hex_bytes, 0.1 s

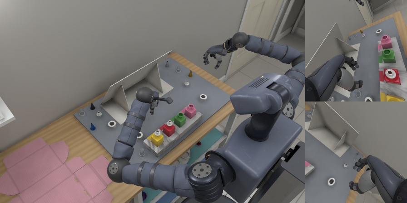R 320 872 1063, 0 100 0, -74 0 67, 41, tips 15 19 124, 24 75 126, 6 75 126, -10 40 66, -21 39 59. L 10 952 822, 0 100 0, -22 0 -98, 40, tips 15 -19 125, 23 -74 126, 6 -74 125, -10 -40 66, -21 -39 59. Base. Camera 1985, 0 74 67, 100 -1 0

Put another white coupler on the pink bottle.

8008008008008008009288008008008008008008008008008008008008008008008008008008008008009698008008008008008008008008008008008008008008007FF8007F7
